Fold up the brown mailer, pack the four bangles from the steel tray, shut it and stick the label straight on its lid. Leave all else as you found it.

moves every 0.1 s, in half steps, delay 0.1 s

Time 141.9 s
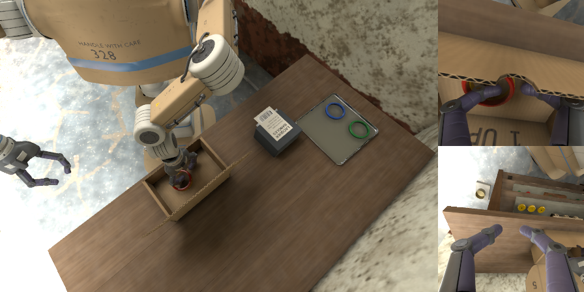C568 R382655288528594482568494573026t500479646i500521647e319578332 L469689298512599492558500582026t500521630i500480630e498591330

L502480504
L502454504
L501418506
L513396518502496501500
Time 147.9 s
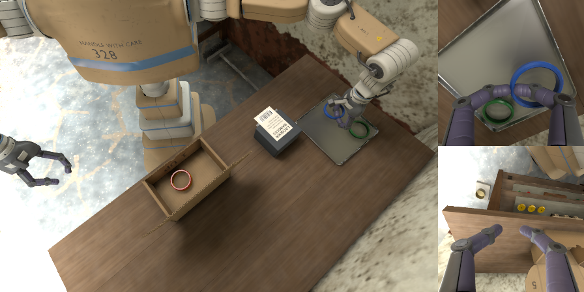C568 R382655288528594482568494573026t500479646i500521647e319578332 L598678340501600500490500600002t500511629i500493629e565597380

L398440416500518500500
L386450432500518503500
L371460453500518503500
L364476478500518503500
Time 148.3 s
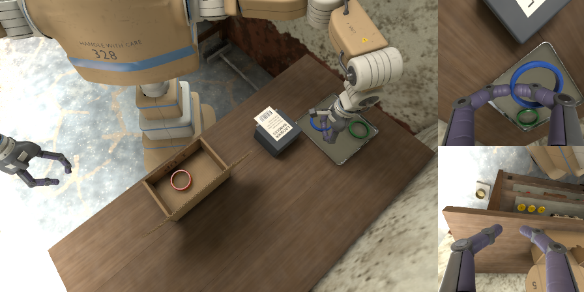C568 R382655288528594482568494573026t500479646i500521647e319578332 L579668325501600500501500600002t500511629i500493629e561590374

L359484495499518502500e489474494
L358488502500518503500e483468486
L354488504500518503500e476468473
L352490502500518503500e470474458
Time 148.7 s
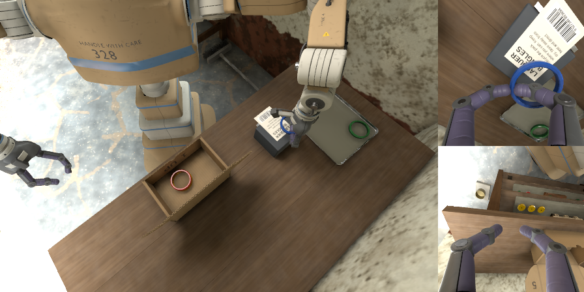C568 R382655288528594482568494573026t500479646i500521647e319578332 L551665322502600500514500599002t500511629i500493629e559584373

L352490500500520503500e461476446
L356492485502520504500e445474431
L361494466501522506500e427476419
L372496439499524504500
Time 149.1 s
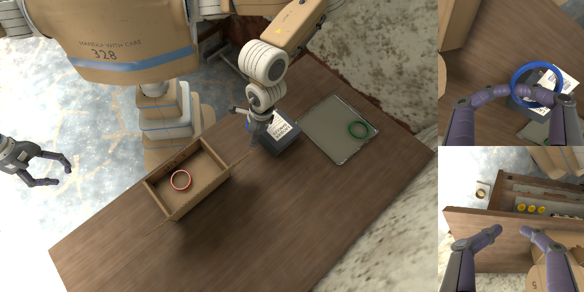C568 R382655288528594482568494573026t500479646i500521647e319578332 L522663321502600500527499596002t500511629i500493629e551578363

L383496419500526503500
L387498407500526503500
L393500407500526503500
L397510410498524503500
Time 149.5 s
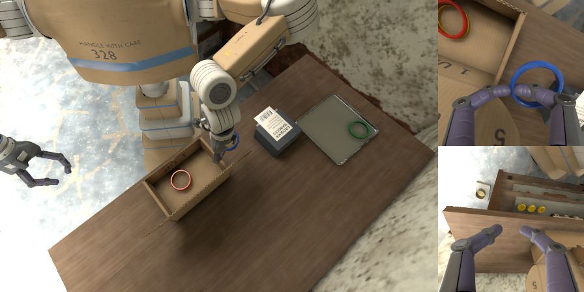C568 R382655288528594482568494573026t500479646i500521647e319578332 L498662306502600501544498590002t500511629i500493629e530575345

L408526419498522503500
L440554444498516503500
L472578470
L496592489
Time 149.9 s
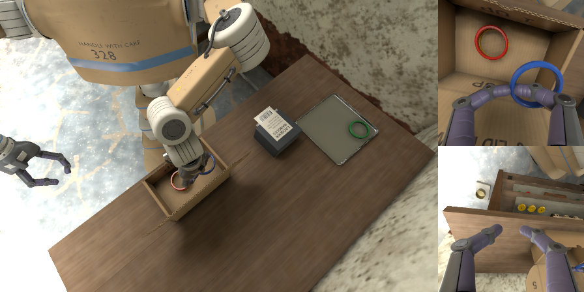C568 R381655288528594482568494573026t500479646i500521647e319578332 L479670290501600501557499582002t500511629i500493629e507584333

L505588497497500500500
L506576499
L503558500
L502540501
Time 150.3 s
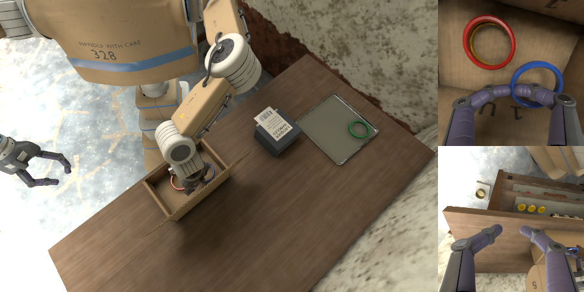C568 R382655288528594482568494573026t500479646i500521647e319578332 L480687289501600501557499582002t500511629i500493629e506595330

L502524504
L502510504
hold
hold
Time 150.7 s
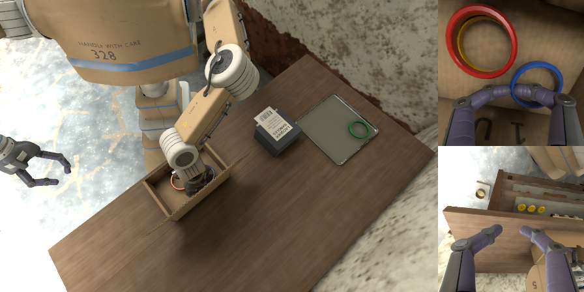C568 R382655288528594482568494573026t500479646i500521647e319578332 L480692289501600500557499582002t500511629i500493629e506597330

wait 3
L505498504
hold
L505498504
hold
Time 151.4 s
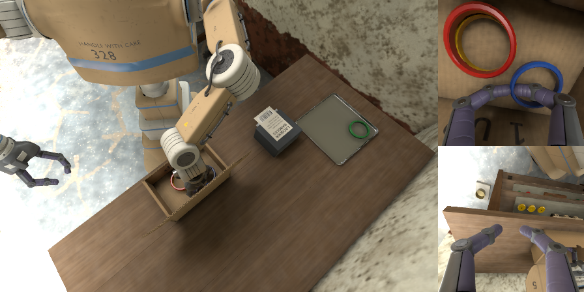C568 R382655288528594482568494573026t500479646i500521647e319578332 L480692289501600500557500582002t500511629i500493629e507597330

hold
Lt500496499i500505498
Lt500498499i500502499
L500496503t500501500i500499500
Lt500503500i500497500
Lt500505500i500496500
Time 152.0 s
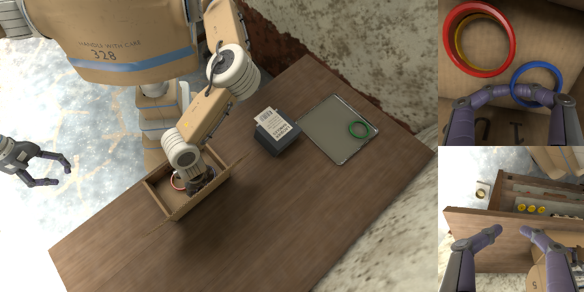C568 R382655288528594482568494573026t500479646i500521647e319578332 L480692289501600500557500582004t500512629i500491630e507597330

Lt500511501i500488500
Lt500507501i500490501
hold
hold
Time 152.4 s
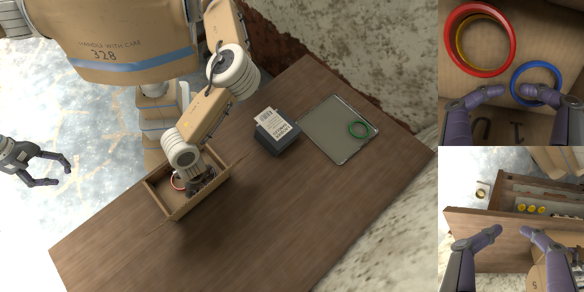C568 R382655288528594482568494573026t500479646i500521647e319578332 L480692289501600500557500582023t500521630i500481630e507597330

hold
hold
L503488502
L502472504
L499438504e495460506
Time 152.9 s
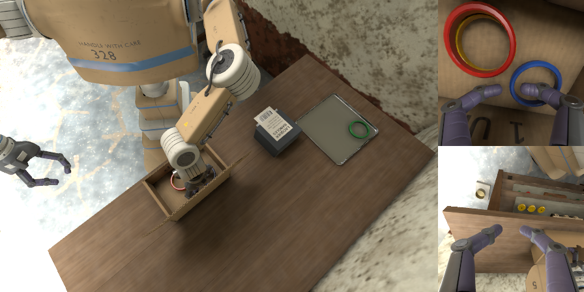C568 R382655288528594482568494573026t500479646i500521647e319578332 L480692289501600500557500582024t500521630i500480630e507597330

L501402508e499434514
L523388526498502499500
L550392550498506499500
L585424573498506496500
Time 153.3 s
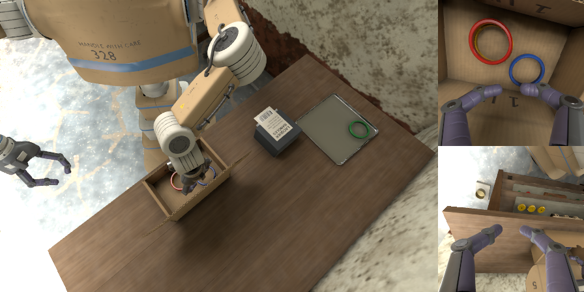C568 R381655288528594482568494573026t500479646i500521647e319578332 L481675290501600499558500582024t500521630i500480630e510585333

L611462589497508495500
L625486597497510495500e618482576
L626492598498510493500e612490587
L630494584498508493500e601504591
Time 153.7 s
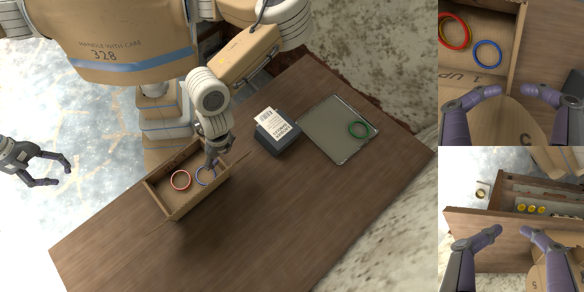C568 R382655288528594482568494573026t500479646i500521647e319578332 L502665306504600495562501578024t500521630i500480630e534576347

L641498567498508493500e595518596
L648502542498510493500e578528588
L652506521498510493500e560532576
L655508508496508492500e545534562
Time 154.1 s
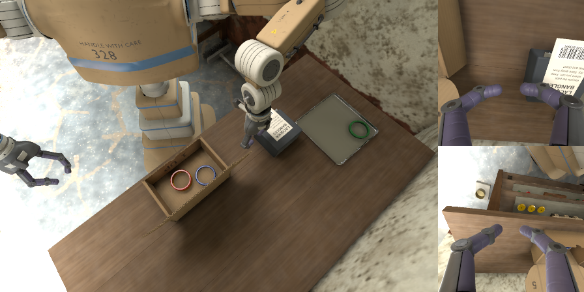C568 R382655288528594482568494573026t500479646i500521647e319578332 L530664319507599492568501574024t500521630i500480630e554579367

L657510508496508492500e536534554
L658516514496508492500e530534549
L656524522496506492500e524540540
L650530530496506492500e521546532
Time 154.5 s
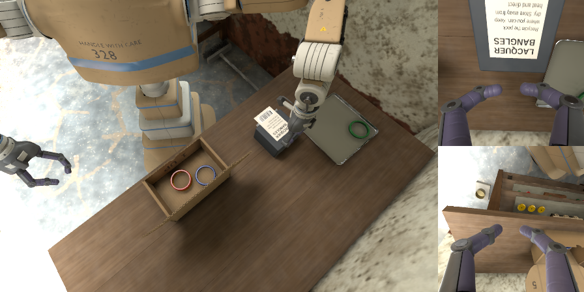C568 R382655288528594482568494573026t500479646i500521647e319578332 L565668321509599489572501569024t500521630i500480630e563588382

L652538537498506493500e517550524
L651542539498504493500e511548506
L651542539498504493500e502538484
L638540539498504493500e494534459
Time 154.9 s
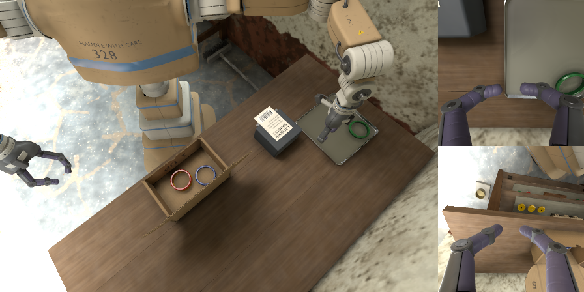C568 R382655288528594482568494573026t500479646i500521647e319578332 L595676327511598486575501566024t500521630i500480630e566597384

L629540537e480536425
L600538529498502493500e475546419
L563530514
L527522508499502494500
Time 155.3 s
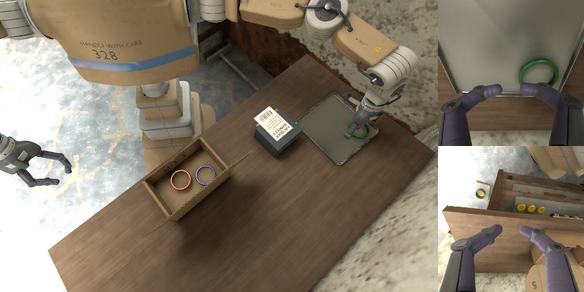C568 R382655288528594482568494573026t500479646i500521647e319578332 L618684333512598484576501565024t500521630i500480630e562606370

hold
L500498503
hold
Lt500498500i500501500
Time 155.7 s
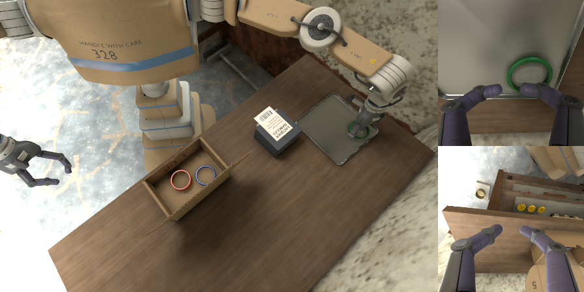C568 R382655288528594482568494573026t500479646i500521647e319578332 L621687333513598484577500564024t500521630i500480630e561607369

L499508502t500494500i500505500
L500524503
L500530503t500496500i500505500
L498520503t500497500i500505500
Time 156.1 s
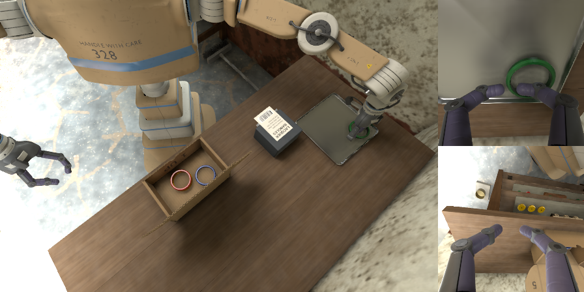C568 R382655288528594482568494573026t500479646i500521647e319578332 L621691333514598485577499564014t500515630i500485630e561611368

L496508502i500505500
Lt500497500i500505500
Lt500497500i500504500
Lt500497501i500504501
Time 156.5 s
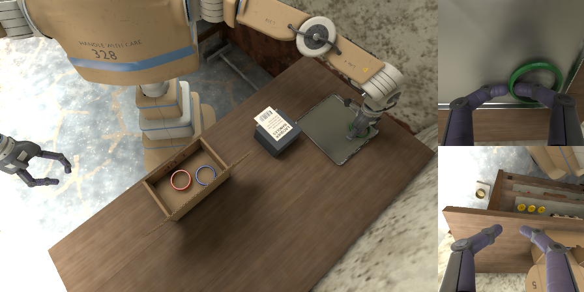C568 R382655288528594482568494573026t500479646i500521647e319578332 L621692333514598484577499564006t500512629i500490630e560612368

Lt500500501i500501501
Lt500501500i500502499
Lt500499498i500505497
Lt500497498i500507496
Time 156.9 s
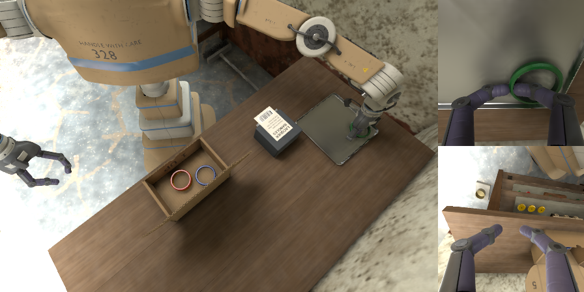C568 R382655288528594482568494573026t500479646i500521647e319578332 L621692333514598484577499564003t500511629i500491630e560612368

Li500506497
Lt500496498i500506497
hold
L495488503
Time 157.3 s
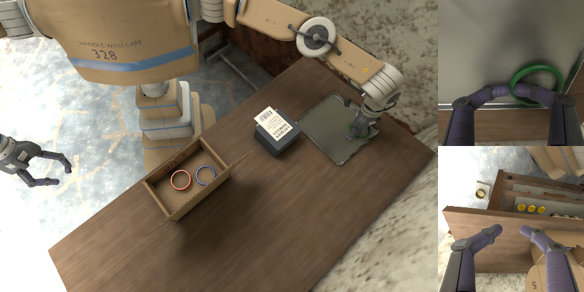C568 R382655288528594482568494573026t500479646i500521647e319578332 L621692333514598485577499564002t500511629i500492629e560612368

L495474503
L473458499499498502500t500497499i500505498
L441444491t500498500i500503500
L403438481500498500500i500502500
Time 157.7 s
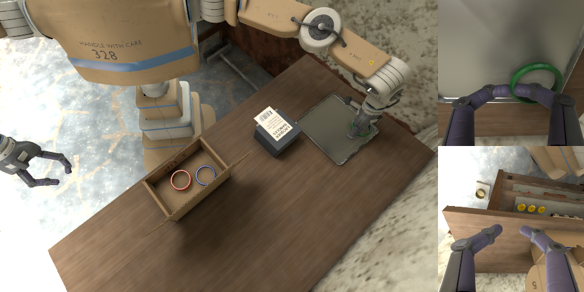C568 R382655288528594482568494573026t500479646i500521647e319578332 L616686332513598484576500565002t500511629i500492630e564605375

L381440476500498500500i500503499
L370448473500496500500t500497498i500504497
L364452471500496500500i500505497
L367454471502496501500t500496498i500506497e496480492
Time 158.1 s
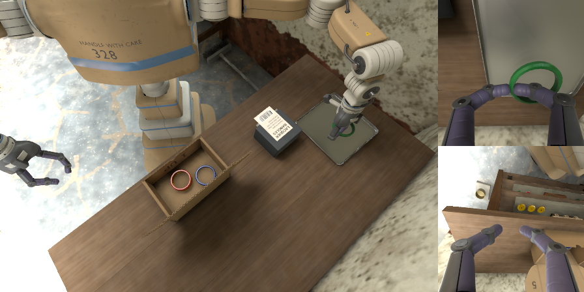C568 R382655288528594482568494573026t500479646i500521647e319578332 L592675326515598484574499567002t500511629i500492630e567601388

L364454471500496503500t500496497i500506496e490462474
L363458475500494503500e484450462
L360464486502494504500t500495498i500507497e480446458
L357472493502494504500t500495498i500507497e473442450
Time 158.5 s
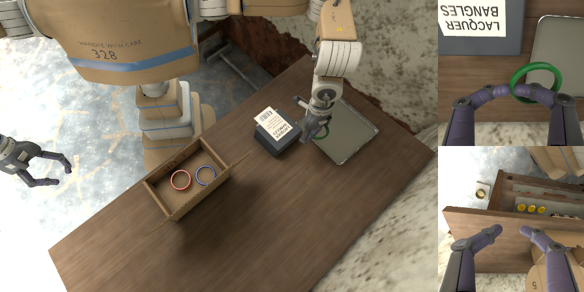C568 R382655288528594482568494573026t500479646i500521647e319578332 L565667321516597484572499569002t500511629i500492630e565593382

L355480502500494503500e464440443
L356486508502492501500e456440434
L353488511502492504500e442434428
L357488503502492504500e428436420
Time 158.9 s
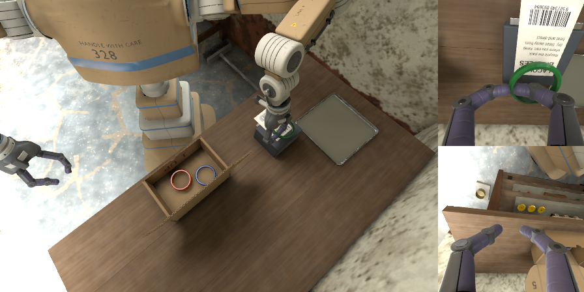C568 R382655288528594482568494573026t500479646i500521647e319578332 L536664321517597485569500573002t500510630i500492630e556580371

L359490495503490502500e415446411
L364494471503490502500e398462403
L375496441502490504500
L386498419500492503500
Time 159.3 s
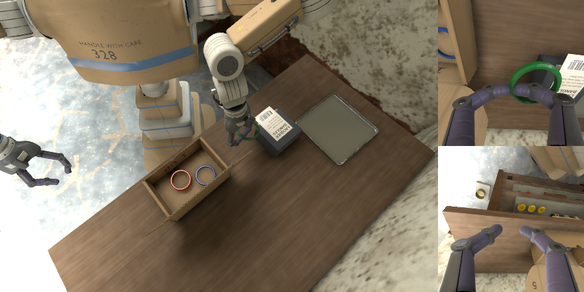C568 R382655288528594482568494573026t500479646i500521647e319578332 L512663317518597486565499576002t500510630i500492630e542572357

L390500410500492503500
L395502411499492502500
L399506412499492502500
L416526425499494502500
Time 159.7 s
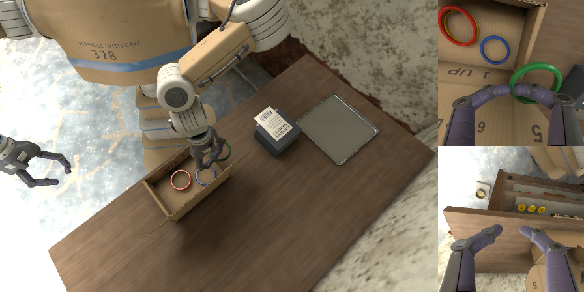C568 R382655288528594482568494573026t500479646i500521647e319578332 L488663297518598488559499581002t500510630i500492630e512574338

L446556449499496502500e422548463
L476580473
L496588489
L504580498
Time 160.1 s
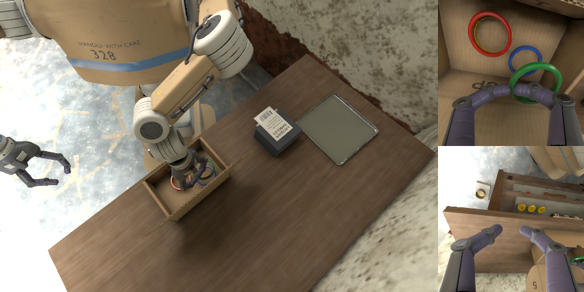C568 R381655288528594482568494573026t500479646i500521647e319578332 L480677289518598489558499582002t500510630i500492630e501584332

L504568501
L504548501
L503532502t500497498i500505497
L500516503t500498499i500503499
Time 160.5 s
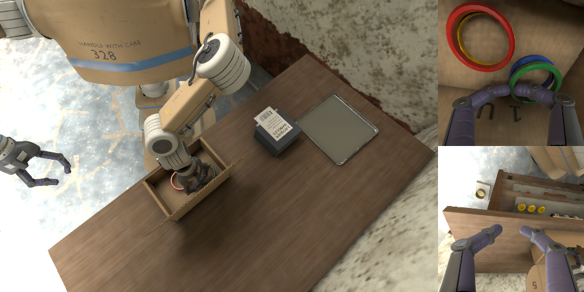C568 R381655288528594482568494573026t500479646i500521647e319578332 L481689288517598488558499582002t500510630i500492630e501592330

hold
hold
L503498502
hold
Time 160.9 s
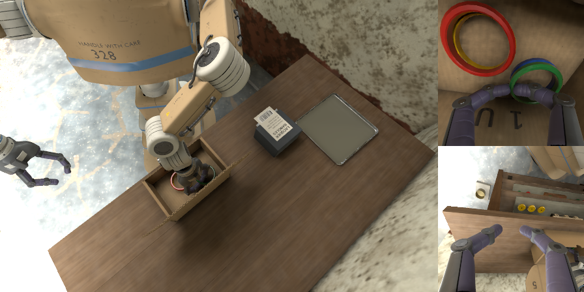C568 R381655288528594482568494573026t500479646i500521647e319578332 L480689289517598488558500582002t500511630i500492631e501593330

hold
Lt500498499i500503499
Lt500499500i500501500
Lt500501500i500499500
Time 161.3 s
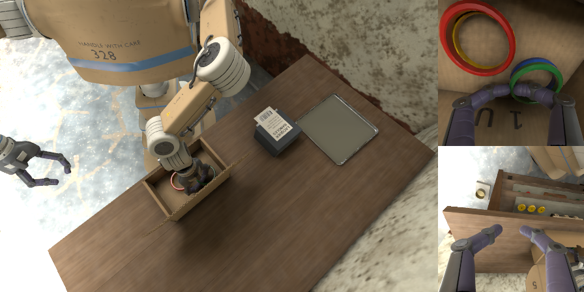C568 R382655288528594482568494573026t500479646i500521647e319578332 L481690289517598488558500582003t500511630i500492631e501593330

Lt500503500i500497500
Lt500505500i500495500
Lt500511500i500488500
Lt500508500i500490500
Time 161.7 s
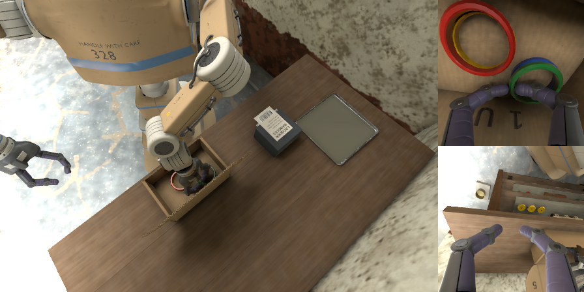C568 R382655288528594482568494573026t500479646i500521647e319578332 L481689289517598488558500582011t500515630i500488631e501593330

L500496503t500504500
hold
hold
L503496502
L503488502
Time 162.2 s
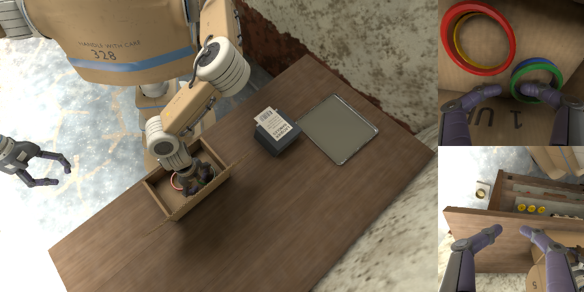C568 R382655288528594482568494573026t500479646i500521647e319578332 L480689289517598488558500582025t500521630i500479631e501593330

L502476504
L499450504
L498426506
L497402508500510503500
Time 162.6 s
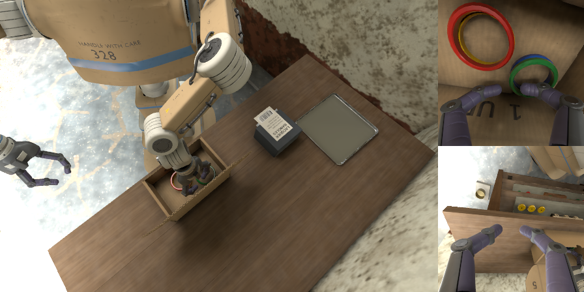C568 R382655288528594482568494573026t500479646i500521647e319578332 L480683289517598488558500582026t500521630i500479631e502587331

L493396512501522508500
L490416515503538515500
L491442518505550519500
L489468517507558521500
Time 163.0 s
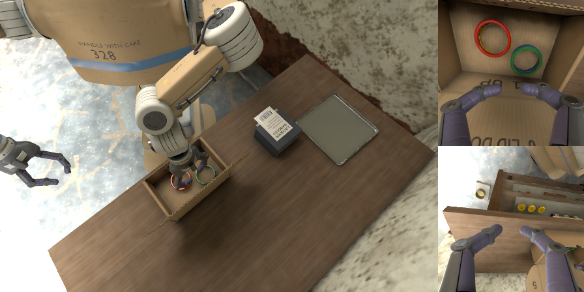C568 R381655288528594482568494573026t500479646i500521647e319578332 L478665291508599487572504569026t500521630i500479631e511576337

L488478516505560522500e542488518
L490484513505550519500
L494488511503536515500
L497492508501518508500
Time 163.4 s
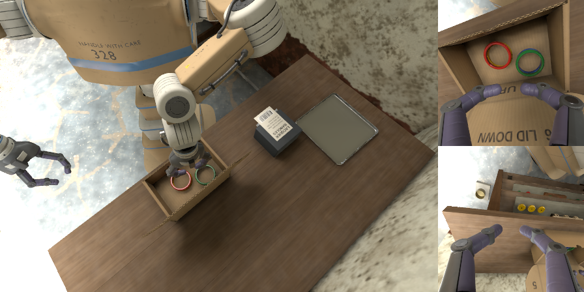C568 R382655288528594482568494573026t500479646i500521647e319578332 L475661293490599491591513538026t500521630i500479631e518575340

L499496504500506503500
hold
hold
hold
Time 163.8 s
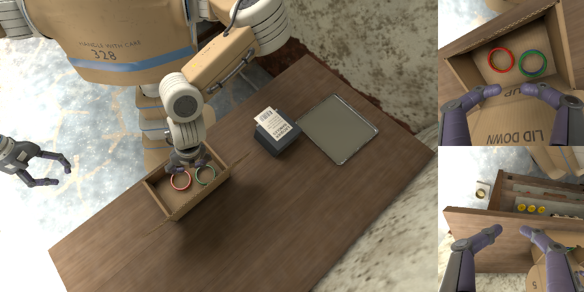C568 R382655288528594482568494573026t500479646i500521647e319578332 L475660294487599492593515533026t500521630i500479631e519575340

hold
Lt500502502i500498502
Lt500513511i500487511
Lt500529516i500468516
Lt500543513i500460513
Lt500538504i500465505
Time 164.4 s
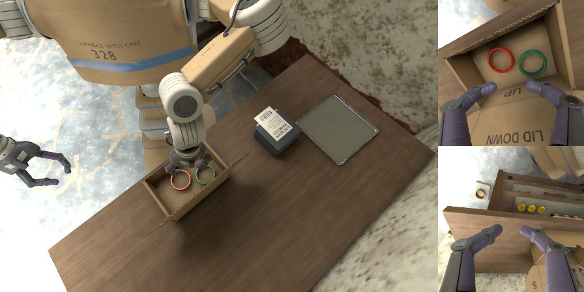C568 R382655288528594482568494573026t500479646i500521647e319578332 L475660294487599492593515534054t500535642i500465642e519575340

Lt500524499i500476499
hold
hold
hold
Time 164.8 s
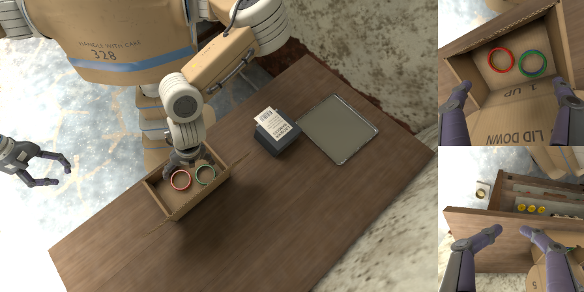C568 R382655288528594482568494573026t500479646i500521647e319578332 L475660294487599492593515534126t500574646i500428647e519575340

B501499503
B502495513
B504489526
B506483540
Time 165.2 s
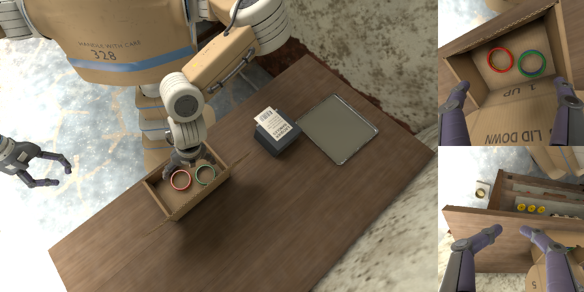C568 R383655287528594482567494574026t500479646i500521647e319578331 L476660294487599491593515535126t500575646i500426647e519575341

B508479552
B510475563
B512471572
B513470576
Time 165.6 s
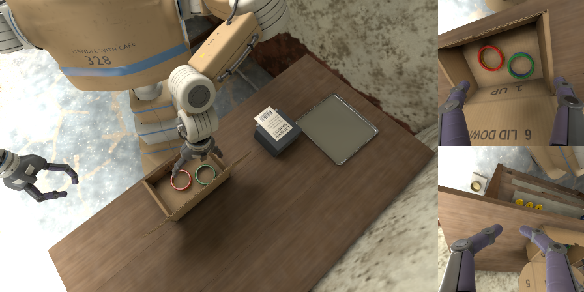C568 R391655278530594487556494583026t500479646i500521647e322578312 L483660298488599490587515548126t500575646i500426647e519575351

B513469578
B513469580
B513470575
B512473569
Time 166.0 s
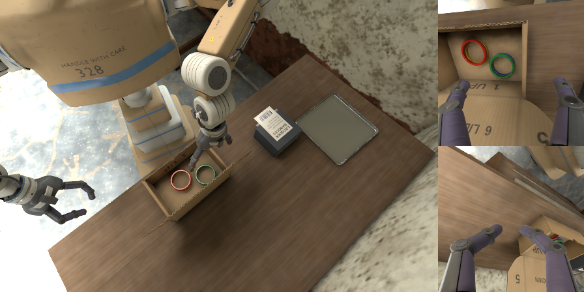C568 R410655265533594494534494594026t500479646i500521647e336578279 L493660307491599487572515567126t500575646i500426647e515575369

B510475561
B508480550
B506485537
B503491522
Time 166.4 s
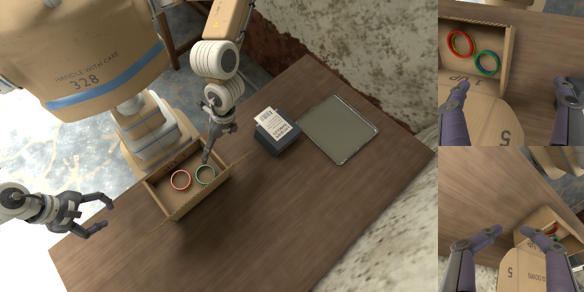C568 R423655259533594500518494598026t500479646i500521647e347578262 L499660314494599486560515578126t500575646i500426647e511575378

hold
hold
hold
hold
